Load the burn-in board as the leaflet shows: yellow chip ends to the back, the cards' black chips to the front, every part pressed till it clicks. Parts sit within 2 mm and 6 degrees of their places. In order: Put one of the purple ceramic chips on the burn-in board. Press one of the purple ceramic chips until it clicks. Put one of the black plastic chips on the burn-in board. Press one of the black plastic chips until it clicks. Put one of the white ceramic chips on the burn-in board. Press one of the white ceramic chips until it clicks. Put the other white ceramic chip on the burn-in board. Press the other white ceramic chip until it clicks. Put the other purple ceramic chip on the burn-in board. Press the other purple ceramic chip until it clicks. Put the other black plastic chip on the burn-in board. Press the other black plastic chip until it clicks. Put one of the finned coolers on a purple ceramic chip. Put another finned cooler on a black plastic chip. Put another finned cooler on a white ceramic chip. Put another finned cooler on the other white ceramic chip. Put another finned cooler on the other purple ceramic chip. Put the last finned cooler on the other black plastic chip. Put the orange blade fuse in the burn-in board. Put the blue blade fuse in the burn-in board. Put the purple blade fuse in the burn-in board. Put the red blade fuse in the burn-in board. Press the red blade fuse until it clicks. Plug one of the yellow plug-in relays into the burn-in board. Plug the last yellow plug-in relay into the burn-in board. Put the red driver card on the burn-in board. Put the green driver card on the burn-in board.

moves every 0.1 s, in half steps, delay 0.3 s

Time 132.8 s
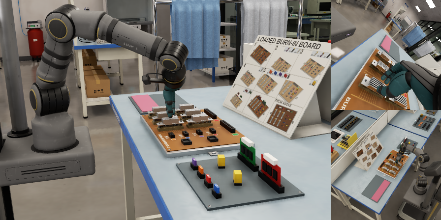C516 R500581532500600503503497600016t513525605i518554605m503554605e431512520

R500494498500554498500i500503501
R500496498502554498500
R500496498502552498500
R502496498502552498500m500501500
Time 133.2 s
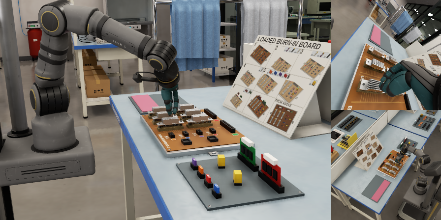C516 R501580531501600503532497595005t513532603i517549604m503551604e425509525

R502496496502552498500
R502496496502552500500
R502496496502552500500
R502496498502552498500
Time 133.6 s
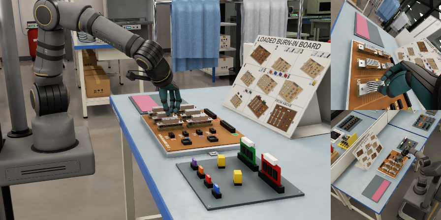C516 R501579531503600503558496582013t512526604i518552605m503552605e420506532

R502498498502554498500
R502498496500554498500
R502498496500554498500
R502498494500552498500
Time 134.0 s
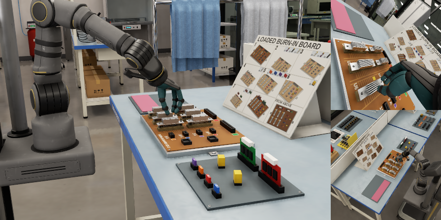C516 R501579531505600503578494562013t512526604i518552605m503552605e415504539

R506500490502544498500
R508502486502534500500
R508504486502520500500
R506502492500510500500
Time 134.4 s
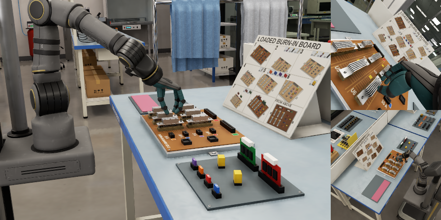C516 R501579530506600502593493536013t512526604i518552605m503552605e411504547

hold
R502500500
hold
hold
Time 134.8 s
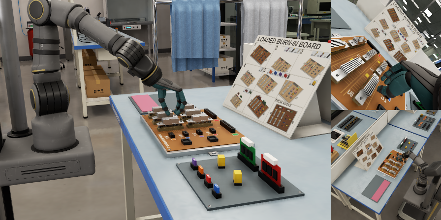C516 R502579528507600502597493525013t512526604i518552605m503552605e410504549

B500497500
B500490500
B499478500
B498466500
B497454500
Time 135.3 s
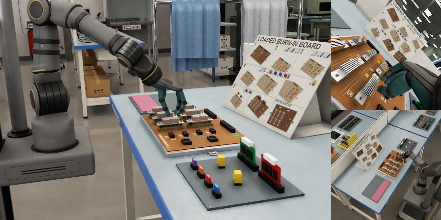C516 R502579528507600502597493525013t512526604i518552605m503552605e410504549

B496445499
B496437499
B496432499
B496429500
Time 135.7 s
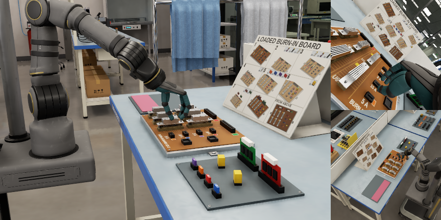C516 R505579513507600502597493525013t512526604i518552605m503552605e412504537

B495429500
B495430500
B496433499
B497439499
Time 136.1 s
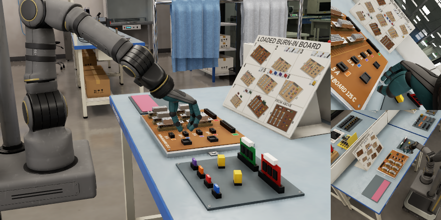C516 R510579486507600502597493525013t512526604i518552605m503552605e417504511

B497448499
B497457500
B498468500
B499480500
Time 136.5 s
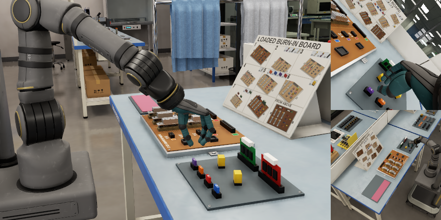C516 R516579460507600502597493524013t512526604i518552605m503552605e422504485

hold
hold
hold
hold
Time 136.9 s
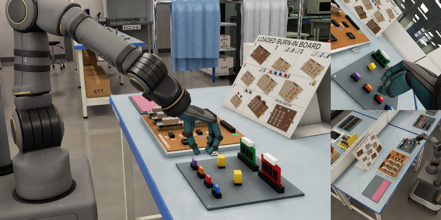C516 R518579449507600502597493524013t512526604i518552605m503552605e425504471

hold
R500516504
R496532508
R496546512
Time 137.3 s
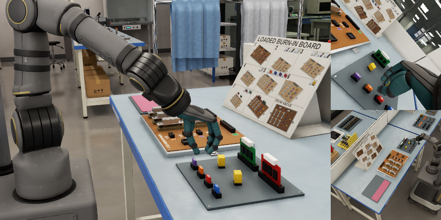C516 R518579450507600502597493524013t512526604i518552605m503552605e425504471

R494550512500498500500
R496548508
R498544504
R500530502
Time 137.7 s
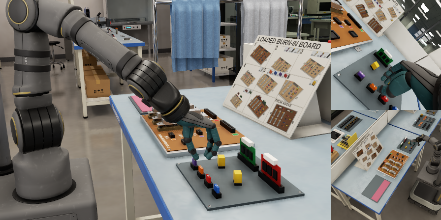C516 R517584451507600502597493524013t512526604i518552605m503552605e426504470

hold
hold
Rt500503500i500498500m500498500
Rt500505500i500496500m500495500
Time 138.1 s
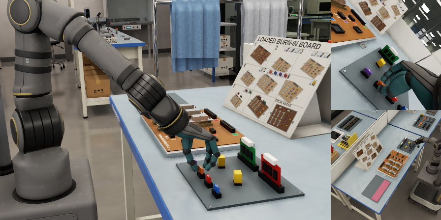C516 R517590452507600502597493525013t512526604i518552605m503552605e428504467

Rt500505500i500496500
Rt500505500i500495500m500495500
Rt500505500i500495500m500495500
Rt500502500i500495500m500495500
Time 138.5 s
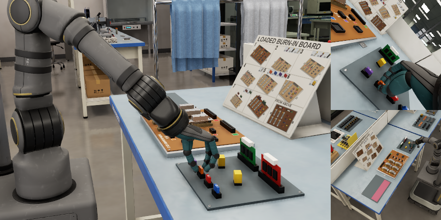C516 R517591452507600502597493525008t512529605i518550605m503550605e428504466

Rt501504498i500498499m500499499
Rt501511496i500495497m500498498
Rt502517493i499492496m501497497
Ri499491496m501495498
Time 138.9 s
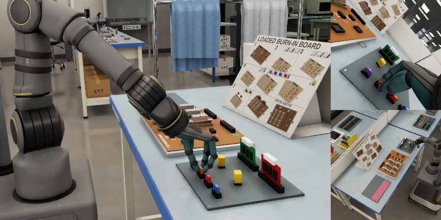C516 R517591452507600502597493525002t512531605i518546606m503546606e428504466

Ri499490496m501495498
hold
Rm500494497
Re496500492
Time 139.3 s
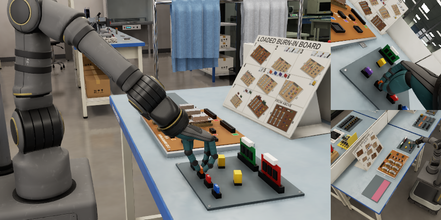C516 R517591452507600502597493525001t513533604i517547605m504547605e428504466

hold
hold
Re496500490
hold
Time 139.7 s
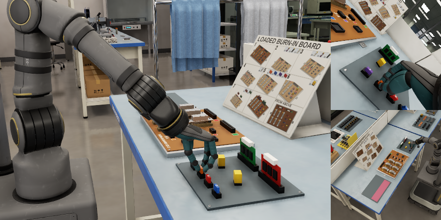C516 R517591452507600502597493525001t513533604i517546605m504546605e428504466

hold
Re496500490
R502484500
R500460504
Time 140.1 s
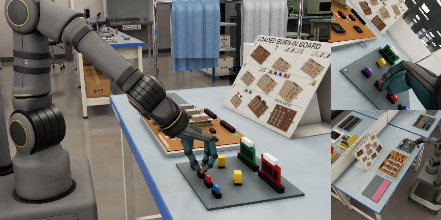C516 R517591452507600502596493525001t513533604i517546605m504546605e427504465

R495442524
R487438554
R478452588
R472472615
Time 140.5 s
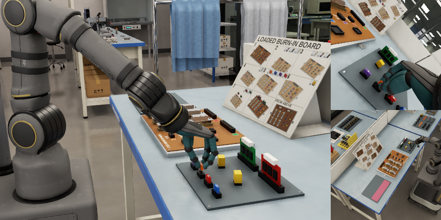C516 R517587452507600502596493525001t513533604i517546605m504546605e426504464

R469488627
R469496633
R469498633
R469500635
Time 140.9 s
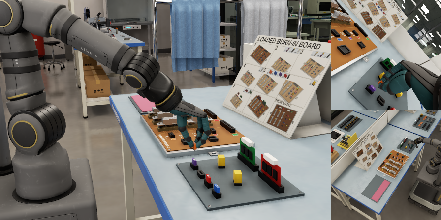C516 R513580465507600502597493525001t513533604i517546605m504546605e416504467

R467500633500502502500
R467500635
R469502629
R471508625502500500500
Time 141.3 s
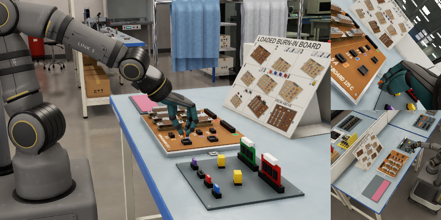C516 R508580487507600501597493525001t513533604i517546605m504546605e408506472

R476520601
R483532570
R491530538
R496522516
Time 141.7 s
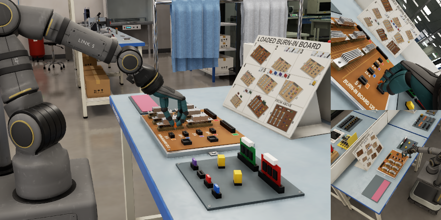C516 R503581507507600501597493524001t513533604i517546605m504546605e404508479

hold
hold
R502500500
hold
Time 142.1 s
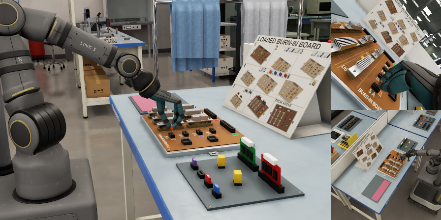C516 R501585514507600501597493524001t513533604i517546605m504546605e405508482

hold
R502504498500498502500
R504508496500496502500
R504512496
R502514498
R502512498
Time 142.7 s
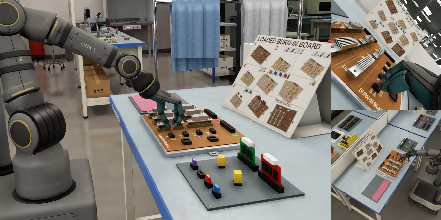C516 R501585514507600502597493525001t513533604i517546605m504546605e405508482

hold
hold
R500504500500500502500
hold
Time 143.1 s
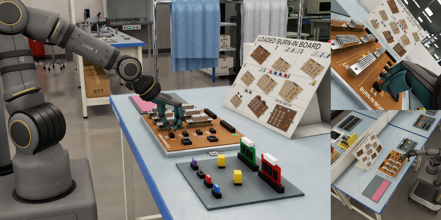C516 R501587514506600502596494526000t513533604i517546605m504546605e407507481

hold
hold
R502508498
R502512498
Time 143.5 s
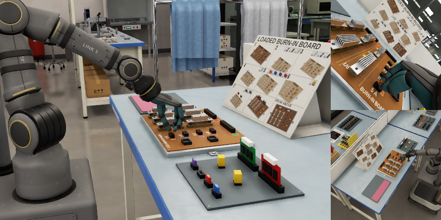C516 R501587514506600502596494526000t513533604i517546605m504546605e407507481

R502514498
R500518498
R500520498
R500522498
